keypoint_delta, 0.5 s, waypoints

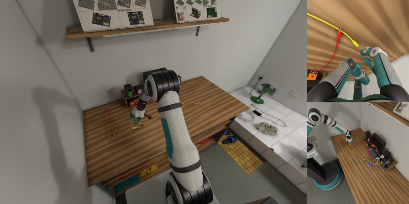R -146 768 598, -34 94 -7, -92 -34 -19, 36, tips 0 28 100, 22 -6 147, 15 20 147, -14 20 146, -21 -7 147. Base. Camera 864, 0 68 73, 100 0 0

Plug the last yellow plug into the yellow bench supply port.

R500528500496498500504501502t500500500i501500500m500500500r500500500l500500500 B500500500
